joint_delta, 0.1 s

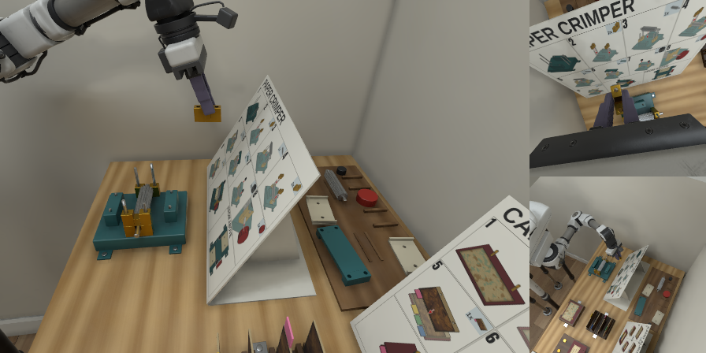R joints -88 85 64 126 85 97 -21, 624 160 257, 31 -8 -95, -28 -96 -1, 16. Torso joints 649. Base. Camera 501 -381 480, 35 75 -57, 92 -38 7

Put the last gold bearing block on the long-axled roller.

R397449523573512502524491 B500500500
